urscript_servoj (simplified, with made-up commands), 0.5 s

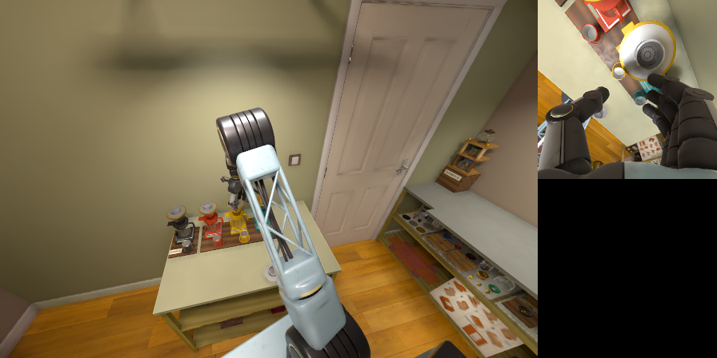R joints -6 39 -13 93 11 49 41, 779 -42 292, 1 0 -100, 60 -80 0, 64, tips 0 -43 176, 30 41 178, 0 44 178, -30 41 178. Torso joints 630. Base. Camera 17 163 999, 73 -38 -58, -46 -89 0
servoj([-0.1024, 0.6725, -0.2306, 1.6230, 0.1960, 0.8562, 0.7150])
rq_move(148)
set_thumb([0.000, -0.043, 0.176])
set_index([0.030, 0.041, 0.178])
set_middle([0.000, 0.044, 0.178])
set_ring([-0.030, 0.041, 0.178])
set_torso([0.630])
set_base([0.000, 0.000, 0.0000])

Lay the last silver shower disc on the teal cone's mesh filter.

servoj([-0.0952, 0.5889, -0.2427, 1.9500, 0.2315, 0.6229, 0.7233])
rq_move(151)
set_middle([0.000, 0.042, 0.178])
set_base([0.000, 0.000, -0.0002])
